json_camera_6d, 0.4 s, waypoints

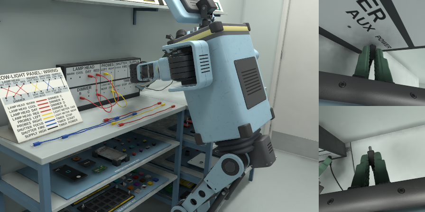R 24 -300 2019, -54 63 56, 59 -20 78, 11. L -131 -132 1947, -35 22 91, 44 -82 37, 11. Base. Camera 1338, 5 -96 -27
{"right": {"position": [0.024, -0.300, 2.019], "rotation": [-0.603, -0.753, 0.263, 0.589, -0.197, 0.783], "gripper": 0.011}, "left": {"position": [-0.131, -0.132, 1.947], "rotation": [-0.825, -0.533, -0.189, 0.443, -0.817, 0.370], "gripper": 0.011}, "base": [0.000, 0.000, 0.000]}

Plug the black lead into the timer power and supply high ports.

{"right": {"position": [0.023, -0.300, 2.020], "rotation": [-0.603, -0.752, 0.265, 0.589, -0.197, 0.784], "gripper": 0.000}, "left": {"position": [-0.144, -0.135, 1.956], "rotation": [-0.821, -0.536, -0.197, 0.446, -0.817, 0.367], "gripper": 0.000}, "base": [0.000, 0.000, 0.000]}
